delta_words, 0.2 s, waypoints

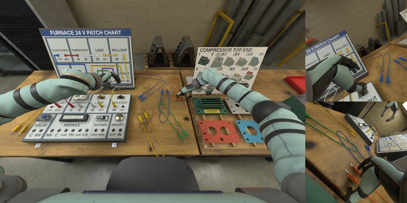R 205 542 420, 0 100 0, -100 0 2, 36, tips 13 6 94, 13 73 95, 5 37 63. L -173 364 360, 35 92 18, 6 17 -98, 37, tips 13 -15 104, 20 -64 105, 5 -64 105. Base. Head 0 49. Camera 571, 0 81 58, 100 0 0

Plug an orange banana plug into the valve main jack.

R right 1 down 25 ccw 1 close 2t500502498i500498497m500500500 L right 0 open 1t500500500i500500499m500500499 B500500500 E500499
